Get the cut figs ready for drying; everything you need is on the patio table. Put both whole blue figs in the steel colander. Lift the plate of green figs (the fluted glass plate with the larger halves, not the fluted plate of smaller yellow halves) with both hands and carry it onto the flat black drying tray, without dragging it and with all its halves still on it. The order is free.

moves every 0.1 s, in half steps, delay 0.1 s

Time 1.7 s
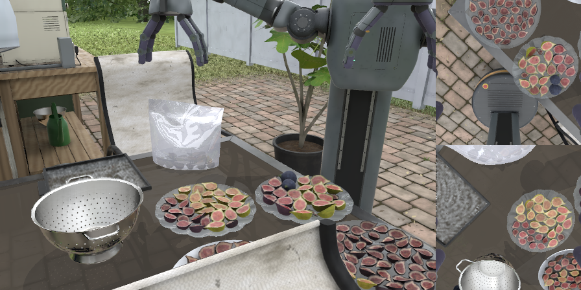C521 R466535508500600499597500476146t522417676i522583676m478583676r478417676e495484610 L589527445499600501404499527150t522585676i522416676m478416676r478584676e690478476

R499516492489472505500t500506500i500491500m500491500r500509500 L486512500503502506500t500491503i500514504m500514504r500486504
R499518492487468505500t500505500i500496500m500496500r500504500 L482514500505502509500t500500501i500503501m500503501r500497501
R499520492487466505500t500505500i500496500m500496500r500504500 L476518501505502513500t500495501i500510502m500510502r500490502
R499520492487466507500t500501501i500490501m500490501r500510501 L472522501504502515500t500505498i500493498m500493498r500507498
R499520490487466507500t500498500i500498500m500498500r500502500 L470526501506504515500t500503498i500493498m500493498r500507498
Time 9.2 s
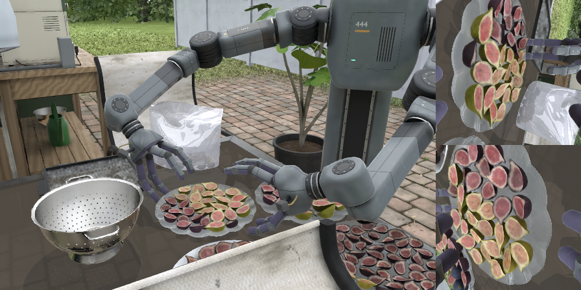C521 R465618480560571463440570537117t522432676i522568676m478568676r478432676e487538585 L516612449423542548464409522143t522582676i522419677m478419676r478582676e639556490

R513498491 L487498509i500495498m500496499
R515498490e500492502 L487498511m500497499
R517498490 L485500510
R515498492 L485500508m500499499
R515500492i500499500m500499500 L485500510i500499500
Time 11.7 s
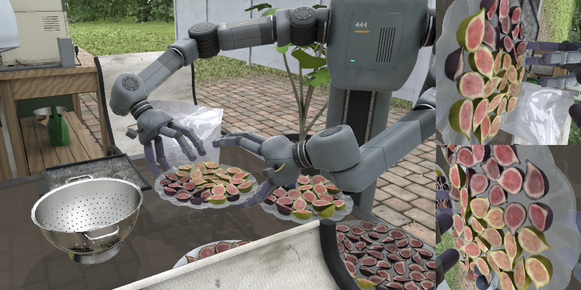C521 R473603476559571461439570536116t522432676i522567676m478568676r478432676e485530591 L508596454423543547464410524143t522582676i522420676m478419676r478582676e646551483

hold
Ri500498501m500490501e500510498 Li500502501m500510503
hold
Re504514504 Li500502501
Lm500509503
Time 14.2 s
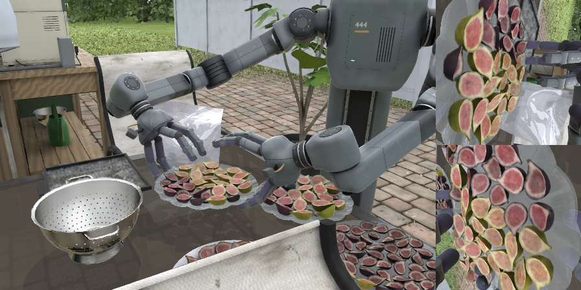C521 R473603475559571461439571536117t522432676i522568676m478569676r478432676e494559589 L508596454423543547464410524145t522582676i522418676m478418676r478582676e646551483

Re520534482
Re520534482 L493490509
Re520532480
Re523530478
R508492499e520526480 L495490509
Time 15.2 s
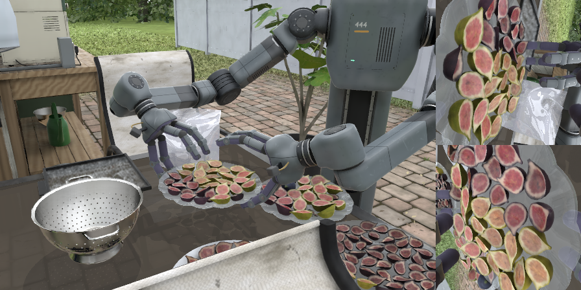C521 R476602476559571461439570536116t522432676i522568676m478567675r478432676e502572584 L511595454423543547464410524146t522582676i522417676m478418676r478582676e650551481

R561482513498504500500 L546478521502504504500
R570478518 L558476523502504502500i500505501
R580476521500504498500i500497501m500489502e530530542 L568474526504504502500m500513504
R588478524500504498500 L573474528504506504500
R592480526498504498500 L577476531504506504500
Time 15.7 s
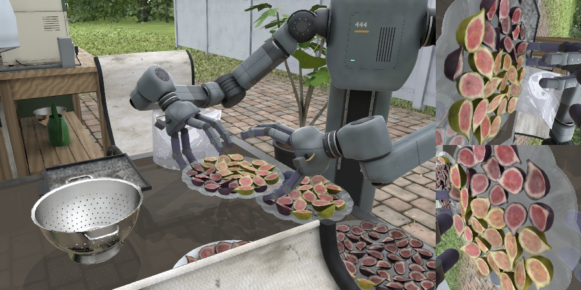C521 R493598481557571459440570538117t522432676i522568676m478568676r478432676e507577594 L528591458424543548465410525145t522582676i522418676m478417676r478582676e670552475

R593482531498506498500i500497501 L575478535502508502500
R591486536500506498500e546530554 L572482538502508502500
R588488542500508498500 L570484542504508504500
R588492544498508498500 L570490544504510504500m500513503
R585496546498508498500 L567492548504512502500
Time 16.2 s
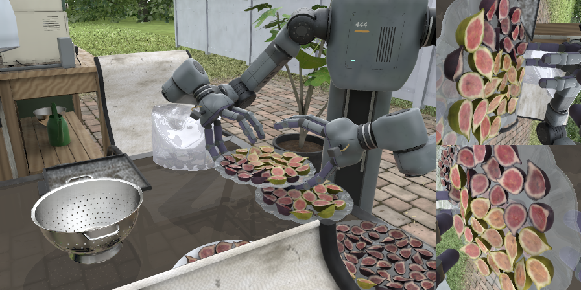C521 R516595490554571456442570541117t522432676i522569676m478568676r478432676e519585609 L549589465427543553466410527145t522582676i522418676m478418676r478582676e692552474

R585498548500508498500 L565494550502512502500
R585498550500508498500e568514560 L563494549502510502500
R583498552500510498500e576512561 L563494549504510504500
R580498555498510498500 L558496555504512504500i500504500e553498516
R574500561498510498500i500496500 L552498560504512502500
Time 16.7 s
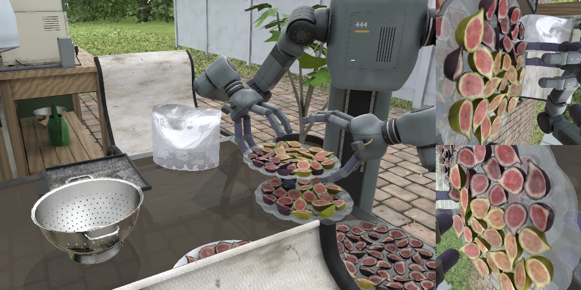C521 R537596504551571451446570546118t522432676i522569676m478568676r478432676e536588626 L568589476432543559469410531145t522582676i522418676m478419676r478582676e710552478

R561502569500510498500 L539498569504512502500
R548504578500510498500 L526500577504512502500
R531504584500510498500i500496501 L509502585504512502500i500502501
R516506588500512498500e623448568 L494504590502512502500m500512504
R500508589500510498500e619446556 L478504590502512502500
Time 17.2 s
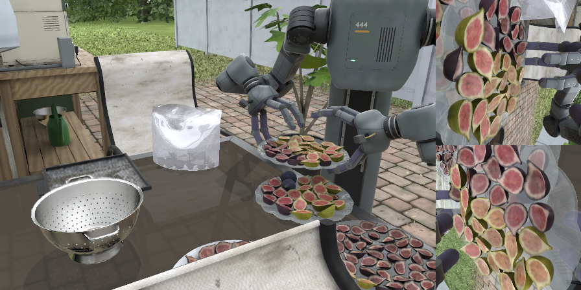C521 R548597524546571446451570551117t522432676i522568676m478568676r478432676e563581648 L576591494438543566472410533144t522582676i522419675m478418675r478582676e719552481

R488510587500508498500 L468504589504510502500i500502502
R482510587500508500500 L462506590504510502500
R478510584500510500500 L460506590504510502500
R476510584500508500500m500488503e589476494 L458504590504508502500m500513504e456516493
R475510580500508498500e582502473 L458506588502506502500i500505501
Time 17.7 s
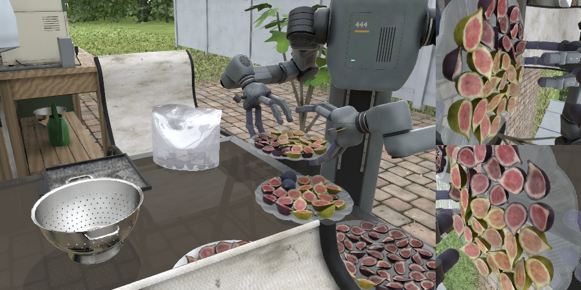C521 R543601549541571443455570555117t522432676i522568676m478568676r478432676e591566658 L569594516445543571475410535146t522582676i522417676m478418676r478582676e712556480

R474510572500506498500e555504476 L457506578502506502500
R473510563500504500500m500487502e527496491 L458508572504506502500m500514504
R470512555 L458508566
R468512549500502498500 L459508564
R467510545 L457506560
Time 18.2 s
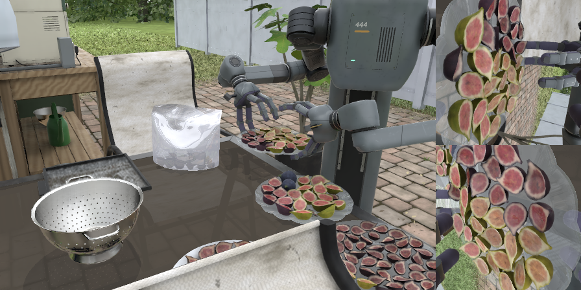C521 R535604567539571441458570557117t522432676i522568676m478569676r478432676e604565655 L558597533448543574477410537145t522582676i522418676m478418676r478582676e699560479

R465510544498502500500 L455506557
R461512542m500487501 L453508557504500502500
R461512540 L454508555
R462512538500500500500m500487501 L456506553
R466512534 L458508550
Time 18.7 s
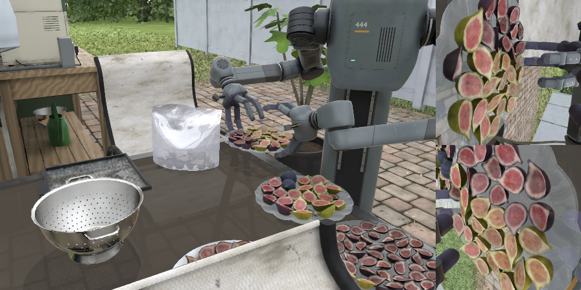C521 R524608580538570440459571557117t522432676i522568676m478568676r478432676e598564657 L547601546449543574477410537145t522582676i522418676m478418676r478582676e687564479

R473514525 L465510542m500514504
R480514518 L472510533
R487516509m500488502 L479512524
R490518503 L482514518
R492520499 L486516517
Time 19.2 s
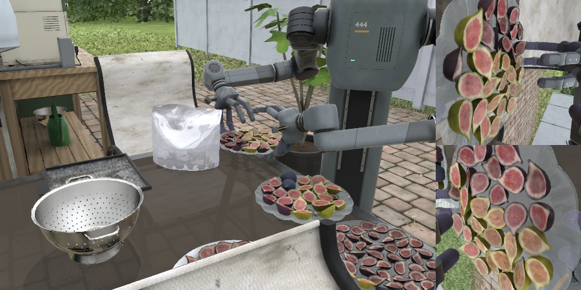C521 R517613587538571440459571557117t522432676i522568676m478568675r478432676e593565659 L540606552449543574477410537145t522582676i522418676m478418676r478582676e678567482

R494520497 L486516515e487510509
R496514498 L488512513e489508507
R498508496500500500500m500488502 L492504513502500502500e493510507
R503502494502500500500 L495500511e495506506
R505498494504500502500 L495494511500500500500e492498499
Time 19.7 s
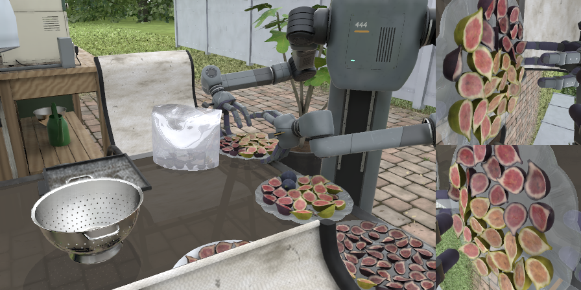C521 R514618587538571441459570558117t522432676i522568676m478568676r478432676e590566659 L537611553449544574477410537145t522582676i522418676m478418676r478582676e675568483

R505498494506500505500 L495494511496500496500
R505500494509500505500i500495500e506504497 L494498513493500493500
R503502494513502506500m500489502e510514487 L495498511491498491500m500513503
R503504494515502508500e510518483 L495500511489498489500i500502501
R503504494517500510500i500497501 L495500509487500488500
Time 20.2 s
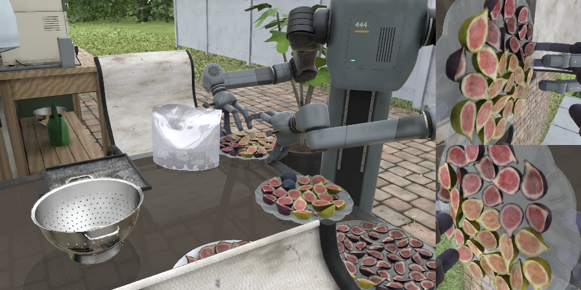C521 R514619587535578447456563564115t522432676i522566676m478566676r478432676e591567658 L537612554452553570471415544143t522582676i522420676m478420676r478582676e671563480

R502502496517500510500m500491502 L495502509487500488500m500510503
R500502500515500510500i500498501m500492502 L495500508487500490500
R500502502513500510500i500499500m500494501 L497498506487500490500m500508502
R500500502511500507500m500495501 L502498502489500493500i500500501m500507502
R500500504508502505500i500501500m500497500 L504498500492498495500m500505501
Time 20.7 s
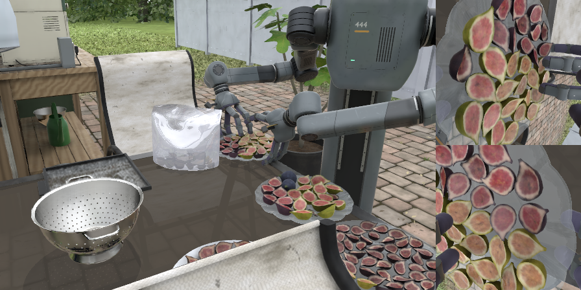C521 R514621587528586458451551571114t522432676i522566676m478563677r478432676e592566658 L536614555458565563463424554143t522582676i522420677m478423677r478582676e662552477

R497498506506500505500m500499500 L504496496i500501500m500503501
R495498509504500502500m500500499 L507496493498500498500i500501500m500502501
R493498509i500501500m500501499 L507496491i500501499m500501500
R493498509m500501499e500506496 L507496491m500501500
R495498509i500502499e503514490 L507498491i500500499m500501500
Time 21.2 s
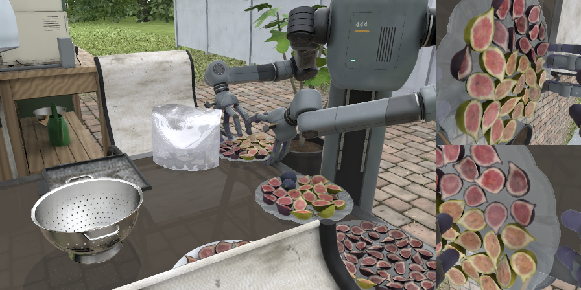C521 R513621589527588460451548573115t522432676i522566676m478565676r478432676e592565659 L537614553458567561462426555143t522582676i522419676m478422677r478582676e662549476

R495500509m500502500e503516488 L507500491m500501500
R495500509m500503500e501518488 L507498491i500499500m500501500
R493498511m500503500e501516490 L507496491m500501500
R490498517e496506496 L510496485
R488496517e494498503 L512494481
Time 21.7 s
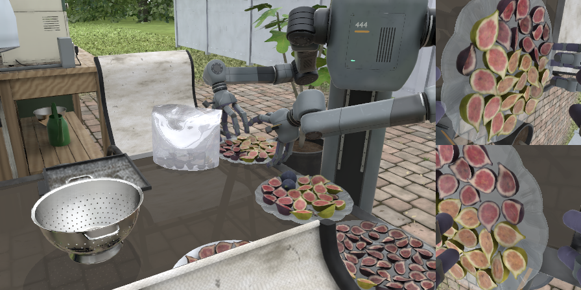C521 R511621592527588461451547573117t522432676i522568676m478567676r478432676e593569656 L539614551458567561462426555145t522582676i522418676m478418676r478582676e664549475

R490496515e494498503 L512496483m500502501
R493498511 L507498491m500499500
L503500494m500498500
hold
hold
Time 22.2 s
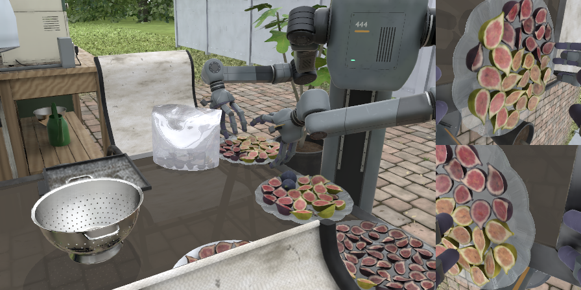C521 R509621595527588461451547573117t522432676i522568676m478567676r478432676e591569656 L541613548458568561462426556145t522582676i522418676m478419676r478582676e667548474

hold
R500494500 L502494500
R500482500e500482500 L502482500e498480500
R500466500e502464500 L500466500e498462500
R500454500e500454500 L500454500e498454500
R502448500e500454502 L502448500e500452498
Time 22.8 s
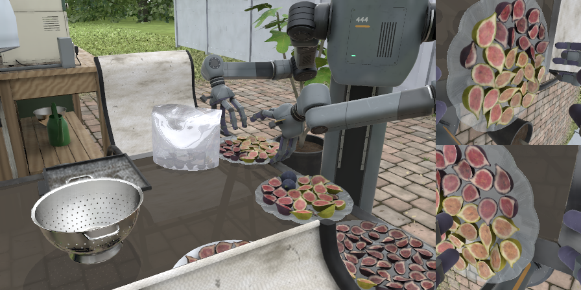C521 R509616595527588461451547573117t522432676i522568676m478567676r478432676e591565656 L541609547459567561462426556145t522582676i522418676m478418676r478582676e667544474

R500448500e500456502 L500448500e500454498
R500454500e500458502 L500454500e498456500
R500460500e500460500 L500460502e498460500
R500460500e500460500 L500460502e500460500
R500460500e500460500 L500460500e500460500
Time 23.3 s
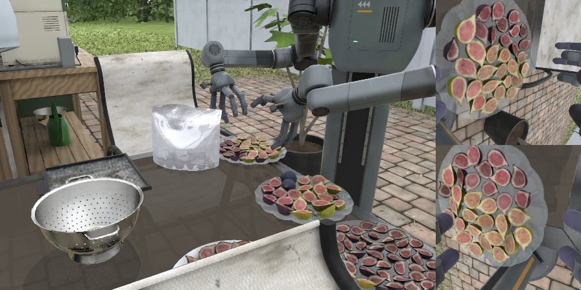C521 R509602595527588461451547573117t522432676i522568676m478567676r478432676e591553657 L541595548459568561462426556145t522582676i522418676m478418676r478582676e667532474

R500462500e500460500 L502462500e500462500
R500466500e502462498 L502466500e500464502
R500474500e502464496 L500474500e500470504
hold
hold
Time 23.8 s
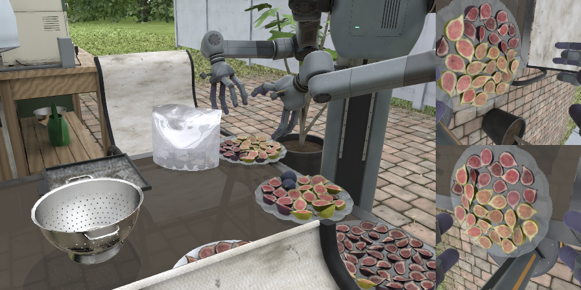C521 R509594595527588461451547573117t522432676i522568676m478567676r478432676e591543656 L541586548459568561462426556145t522582676i522418676m478418676r478582676e667521474

hold
R500496500
hold
Rt500505500i500495500m500497500r500504500 L502498498
R498490498500498502500t500513500i500487500m500489500r500512500 L507498491
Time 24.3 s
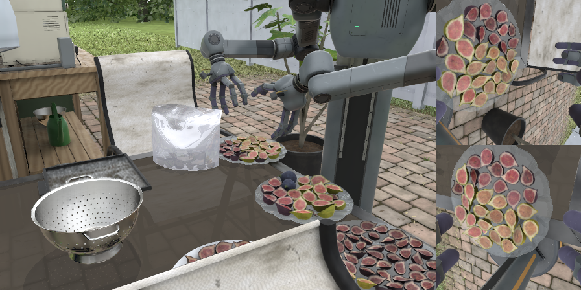C521 R509594595527588461451547573117t522432676i522568676m478567676r478432676e591542656 L541586548459568561462426556145t522582676i522418676m478418676r478582676e667521474

R494476495500496504500i500487501r500512500 L514500479500496502500
R489454493501494506500i500487501m500489500r500512500 L527500459502494504500
R483436490501492508500t500503500i500488500m500489500r500512500 L541500440504492504500
R479418486501488510500t500503500i500488500m500489500r500512500 L553500421506488505500
R476408479499486510500t500505500i500488500m500489500r500512500e448494512 L560502414507486507500
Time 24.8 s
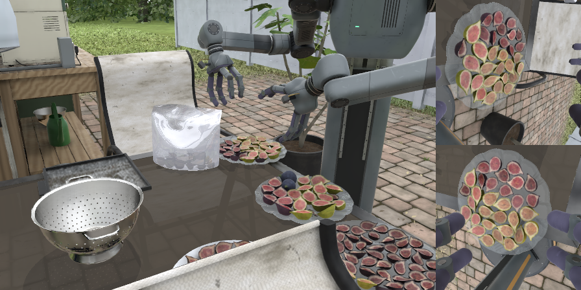C521 R506582593524590463444544570085t522445676i522549676m478552676r478450676e587541658 L548586537453566559461424552145t522582676i522418676m478418676r478582676e677522473

R480408466501484512500t500508500i500488500m500488500r500512500e441498509 L560502410507486507500
R487414450500484514500t500511500i500495500m500488500r500510500 L558502412507486507500
R500436430500482516500t500512500i500495500m500495500r500505500 L558500410505486507500
R512462411500482516500t500512500i500497500m500495500r500504500 L560502410505486507500
R523484402498484514500t500502499i500493499m500494499r500506499 L558502410507486507500
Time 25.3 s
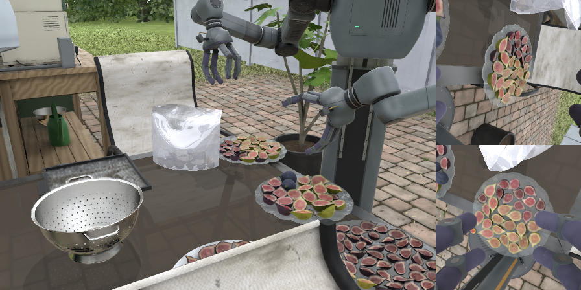C521 R502561580517593467428535561058t522459676i522537676m478537676r478464676e572539661 L564586512441559556459419542145t522582676i522418676m478418676r478582676e704525476

R529498401499486512500t500503500i500498500m500497500r500502500 L558502410507486507500
R531506401499486512500t500503499i500497499m500497499r500503499 L560502410507486507500e562498525
R531508401499486512500t500508499i500493498m500493498r500506499 L560502410505486507500
R531508401499486512500t500501500i500499500m500499500r500499500 L558502410505486507500
R533512403499486512500t500499501i500503501m500503501r500497501 L558502412507486507500
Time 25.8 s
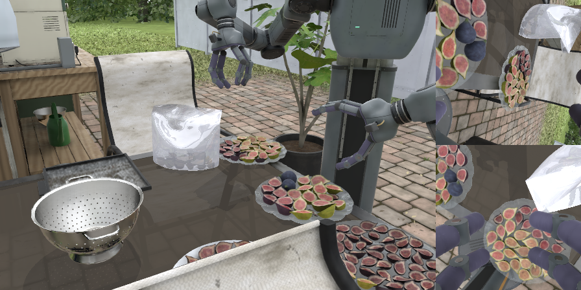C521 R510562553511595469417526550043t522467675i522530675m478530675r478470675e555541657 L580586487431551550460414532145t522582676i522418676m478418676r478582676e723526483

R535518405499486512500m500505501 L558502412507486507500
R539524408499486512500 L558502412505486507500
R542530410497488510500e427502456 L551502419505488507500
R544538414497488510500e431500450 L544502432503490506500
R545546419499488510500 L529500453504492504500
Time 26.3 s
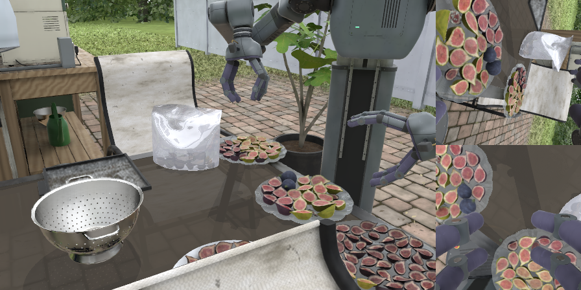C521 R520568527504595470409516539050t522465676i522534676m478535676r478466676e531541648 L594587463422544544462410522145t522582676i522418676m478418676r478582676e732527489

R547552423499488510500 L519500472
R548558429497490508500 L507500489500498500500
R550562433497490508500 L502500496
R551564437497490508500e450498430
R549562439497490506500e462508425
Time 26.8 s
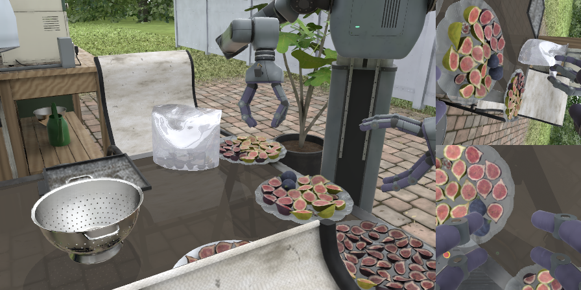C521 R533583507498596471405507529050t522465676i522534676m478535676r478466676e511537631 L598587458420543542463410520145t522582676i522418676m478418676r478582676e733527490

R547560441497492506500e476520425
R545558443499492506500e504548432
R544554447499492506500e523562440
R542550452498492504500e526554449
R532538463498494504500
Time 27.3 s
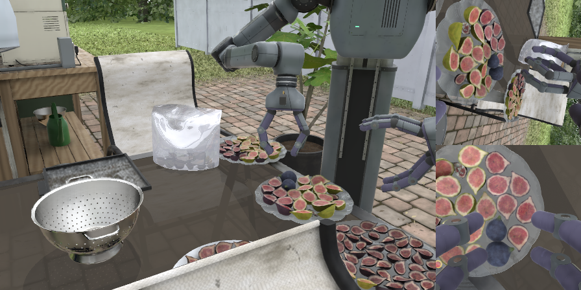C521 R545599492494595471402501522050t522465676i522534676m478535676r478466676e507546611 L598587458420543542462410520145t522582676i522418676m478418676r478582676e733527490

R521526474498496502500
R512514487
R504506496500498500500
hold
hold
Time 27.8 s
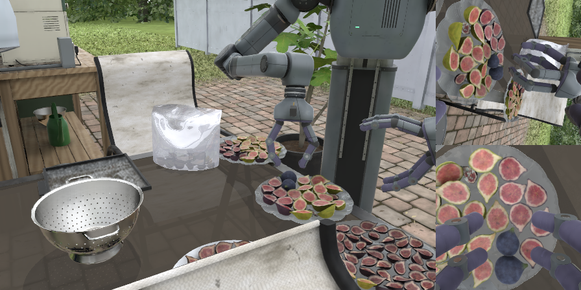C521 R549604487494595470402499519050t522465676i522534676m478535676r478466676e510552604 L598587458420543542463410520145t522582676i522418676m478418676r478582676e733527490

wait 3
R500500502
hold
hold
R498502500
R498508502
R500516502
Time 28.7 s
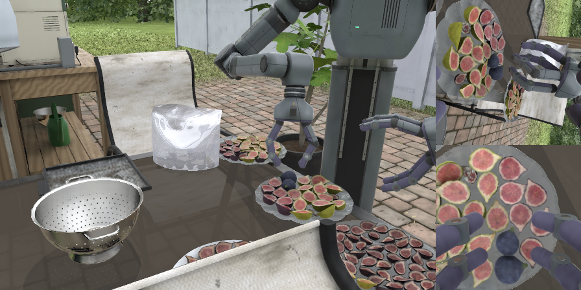C521 R549604487494595470402500519050t522465676i522534676m478535676r478466676e510551605 L598587458420543542463410520145t522582676i522418676m478418676r478582676e733527490

R502532502
R502544504
R502546504500502500500
R500540502e513508512
R502536502e513508510
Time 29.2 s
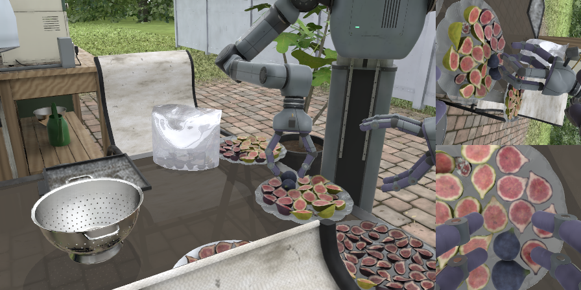C521 R549613488494595470402499519050t522465676i522534676m478535676r478466676e511552606 L598587458420543542463410520145t522582676i522418676m478418676r478582676e733527490

R500530502e507506507
R500524500
R500518500
R500510500
hold
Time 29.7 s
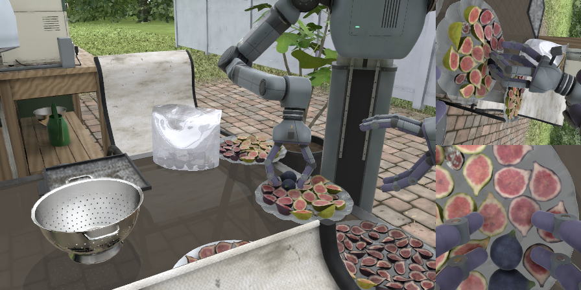C521 R549621488493595470402499520050t522465676i522534676m478534676r478466676e514554607 L598587458420543542463410520145t522582676i522418676m478418676r478582676e733527490

hold
Rt500505500i500496500m500496500r500504500
Rt500512500i500488500m500489500r500512500
Rt500513500i500488500m500489500r500512500
Rt500511500i500488500m500489500r500508500
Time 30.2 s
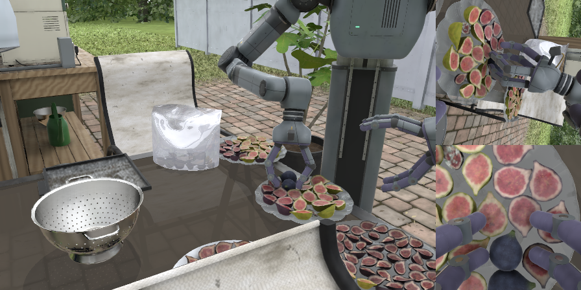C521 R549621488493595470402499520041t522470676i522530676m478531676r478470676e514554607 L598587458420543542463410520145t522582676i522418676m478418676r478582676e733527490

Ri500494500m500500501r500497500
Rt500501499i500498499m500498499r500504498
Rt500502498i500496497m500493497r500509497
Rt500505497i500492496m500488496r500515496
Rt500507498i500490497m500487496r500515496
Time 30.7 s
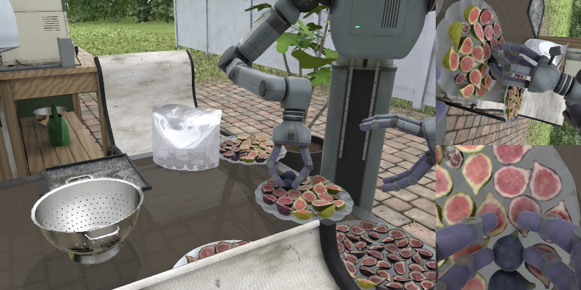C521 R549621488493595470402499520019t522481675i522519675m478525676r478475676e514554607 L598587458420543542463410520145t522582676i522418676m478418676r478582676e733527490

Ri500493498
hold
hold
R500498500r500513496
R500492500
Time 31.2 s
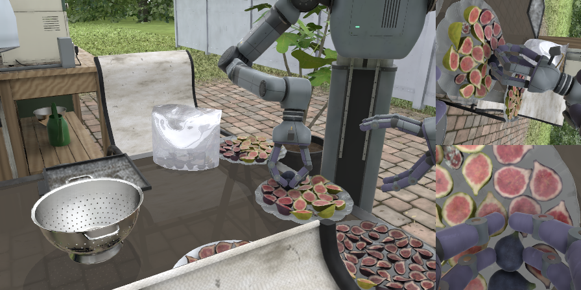C521 R549621488493595470402499520003t522488673i522510672m478524676r478477676e514554607 L598587458420543542463410520145t522582676i522418676m478418676r478582676e733527490

R500486500
R500478500
R500470502
R500458500
R500450500e492494497
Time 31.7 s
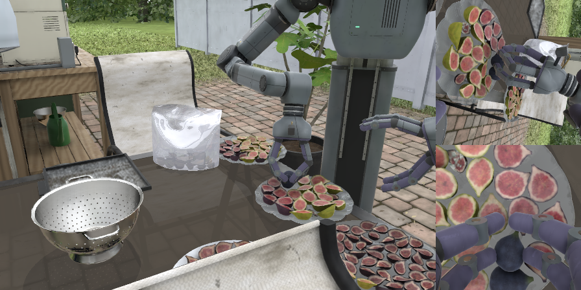C521 R549617489493595470402500520003t522488673i522510672m478524676r478477676e512553607 L598587458420543542463410520145t522582676i522418676m478418676r478582676e733527490

R500450500e494496495
R500456500e494496495
R500468500
R500480500
hold
